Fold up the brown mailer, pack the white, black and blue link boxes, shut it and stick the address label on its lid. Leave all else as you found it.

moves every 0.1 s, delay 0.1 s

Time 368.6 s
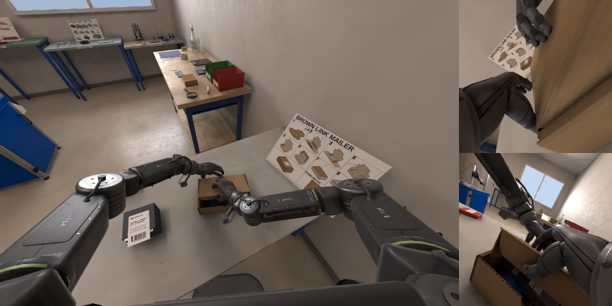C548 R485647330453584525466456583039t514514605i518564605m503566605r490575602l477561591e584593296 L479662359529595514406531487080t513506603i517416606m503411605r490410602l476412586e421587295

Lt502500500i501497499
Li501495498
Li501493498
Li502493497
Li502493497
Li502494498
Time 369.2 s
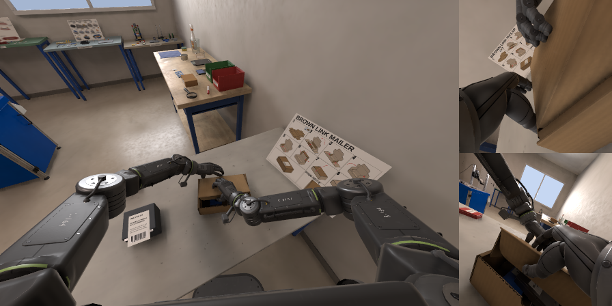C548 R485647330453584525466456583039t514514605i518564605m503566605r490575602l477561591e585593296 L479663359529595514406531487081t513506603i518414605m503411605r490410602l476412586e421587295

hold
Li501494498
Li501496498
hold
hold
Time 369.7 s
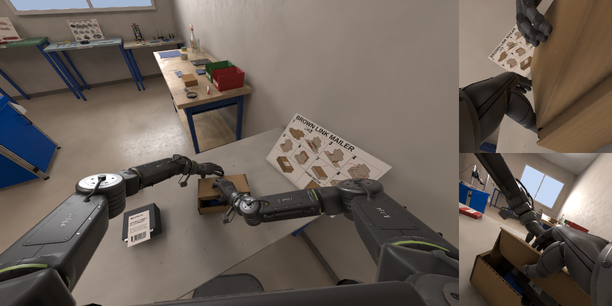C548 R485647330453584525466456583039t514514605i518564605m503566605r490575602l477561591e585593296 L479663359529595514406531487081t513506603i518409604m503411605r490410602l476412586e421587295

Li501498499
Li501498499
hold
Lt502501500
Li501498500
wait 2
Li501499500
Lt502499500
Li501500500
Li501501500
Lt502500500
hold
Li501500500
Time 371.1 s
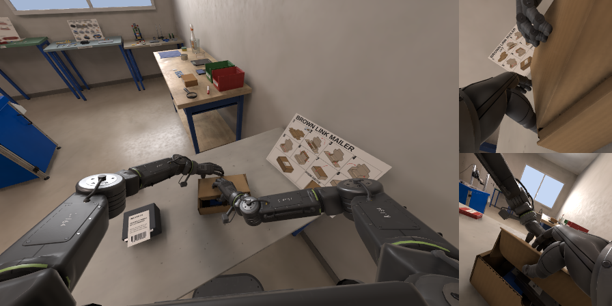C548 R485647330453584525466456583039t514514605i518564605m503566605r490575602l477561591e584593296 L479663359529595514406531487081t514506603i518411604m503411605r490410602l476412586e421587295

Lt502500500
Li501502500
R500500500499499500500t499502500 Li501503501
R501502502495497498500t500501500m500499500 L499500498500497500500i501503501
R501504505491495496500t500499500i500501500m500501500r500501500l500501500 L498500497500494500500i500504502
R501505505488495494500t500499500i500502500m500502500r500502500l500502500 Li500505501
R500505503487497494500t499499500i500503500m500502500r500503500l500503500 Li500505501
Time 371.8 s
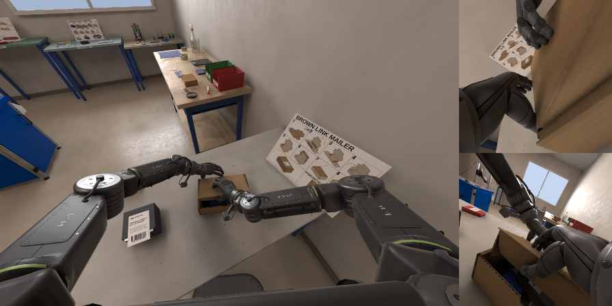C548 R485647330453586520463460584041t515512605i518564605m504567605r490575602l477562591e584591298 L478663359529595515406531485081t514506603i518414605m503411605r490410602l476412586e420587295

R500506502486498493500t498500500i500503500m500502500r500503500l500503500 L499499498i500497499
R500507501486499493500t497497500i500506500m500504500r500506500l500507500e488478518 Li500493499
R500508501487500494500t496493499i500512500m499508500r500509500l500513499
R500508501489500495500t496489499i500517499m499512500r500511500l500515498
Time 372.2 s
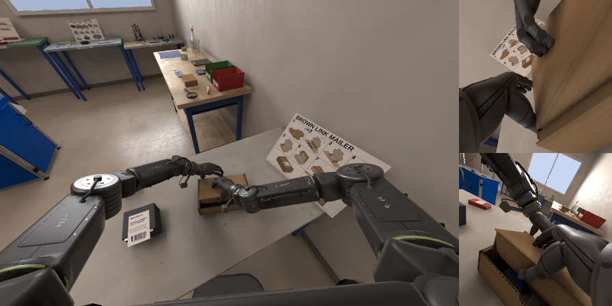C548 R486649331460591505458476588058t516503605i518571605m504576604r490581602l477568592e582585303 L478662359528595515406531483081t513505603i518412605m503411605r490410602l476412586e418587295

R500507501492500496500t495491499i499516499m498510501r500507500 L499500499i500499500
Ri499511498
R500502500t496499500i499500500l500503499
R500501499498500499500t498503501i500495501m499498501r499498500
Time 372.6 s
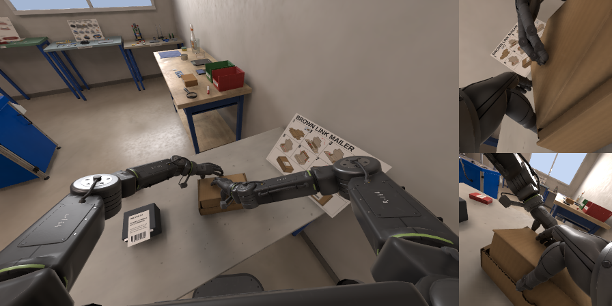C548 R486651331463593499457484589081t512490603i517589604m504590604r490590602l477581589e580581305 L478662359528595515406531483081t514506603i518411604m503411605r490410602l476412586e418587294

Rt500505502i500494502m500494501r499495500
Rt501506502
Rt501505502r500494500 L500500498
Rm500493501r500494501
hold
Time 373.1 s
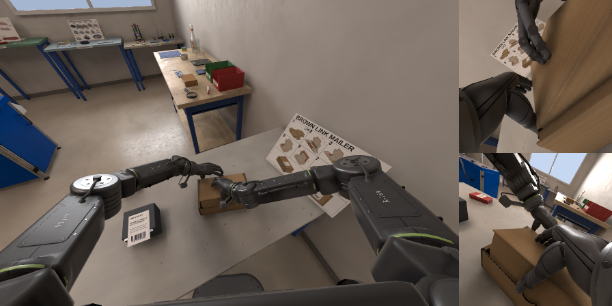C548 R486650331463593498458485589081t512487602i517584605m504590605r490588601l477582589e580581305 L478662359528595515406531483081t514506603i518411604m503411605r490410602l476412586e418587294

Rm500497501r500493501l500499500
Rt500516504i500493501m500495501
Rt501525505i500488502m500492501
Rt501527504i500487502
Rm499492501
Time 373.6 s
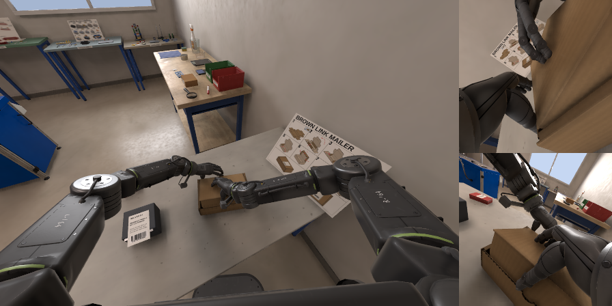C548 R486650331463593499458484589080t513493604i518582606m504589605r490587601l477578590e580581306 L478662359528595515406531483081t514506603i518411604m503411605r490410602l476412586e418587295

hold
Rt500515502i499490501
R501503497498498496500t500512502
R504503492499497492500t500509501i500492501m500494501r500495501l499502499
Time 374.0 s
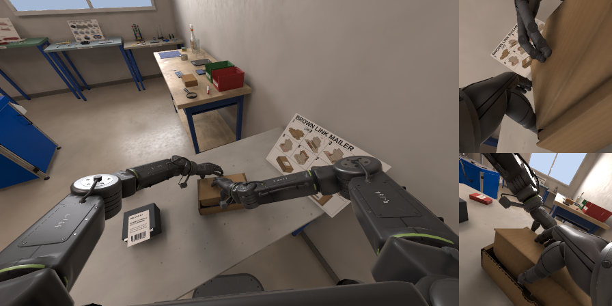C548 R486650331462593499458484589074t513499605i518582606m504588605r490586601l478578590e580581306 L478662359528595515406531483081t513506603i517411604m503411605r490410602l476412586e418587295

R505504490498497488500t500505501i500497501m500498501r500498500l500501500
R504506489496499486500t499499500i500500501m500501500r500501500
R503507489494500484500t499497500i500500501r500502500l500502499
R502507490494500483500t499497499i500499500m500499500r500502500l500502499e474480516
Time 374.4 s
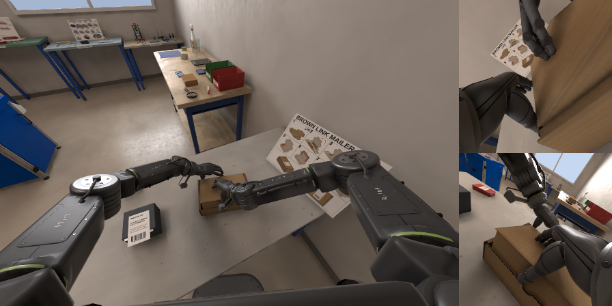C548 R488651328473596498454489588078t514499606i518586605m504592604r490588601l477579590e579578307 L478663359528595515406531483081t515506603i518411604m503411605r490410602l476412586e418587294

R501507493495500484500t500497499i499500500r500502500l500503499
R500507495496500487500i500502500m500497501r500503500l500502499
R500508497497500491500i500503499r500502500
R500509498m499494501l500501500
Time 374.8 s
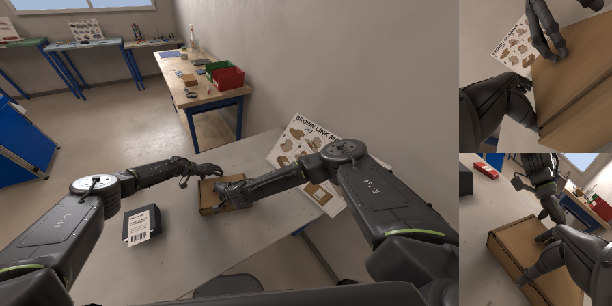C548 R488653326489599493454501589081t513495605i518585606m505595604r490591601l478581589e571573311 L478663359528595516406531483081t515506603i518411604m503411605r490410602l476412586e418587294

Rm499493502 Lt499500500
R501506498m499493502
Rm499492503
Rm499491503
